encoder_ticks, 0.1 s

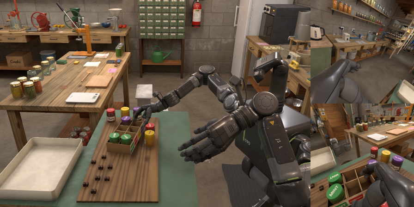R joints 40 101 -45 125 39 -58 135, 449 -485 149, 62 21 -76, 32 -95 0, 68, tips 14 5 124, 24 88 126, 6 88 125, -10 40 66, -22 39 59. L joints 96 41 -37 119 54 -109 113, 481 170 446, 58 -57 -59, -73 -68 -5, 96, tips 15 12 123, 21 -106 124, 4 -106 125, -13 -107 122, -28 -104 102. Torso joints 261. Base. Camera 789 739 871, -30 -85 -43, -94 33 0
2507,3197,1538,3471,2497,1389,3579,68,14,5,124,24,88,126,6,88,125,-10,40,66,-22,39,59,3138,2510,1629,3399,2662,812,3332,96,15,12,123,21,-106,124,4,-106,125,-13,-107,122,-28,-104,102,261,0,0,2048

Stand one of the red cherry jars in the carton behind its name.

2518,3365,1415,3488,2487,1628,3592,68,15,5,124,24,89,126,6,88,125,-10,40,66,-21,39,58,3140,2509,1628,3399,2662,811,3332,96,15,12,123,21,-106,124,4,-106,125,-13,-107,122,-28,-104,102,261,0,0,2048
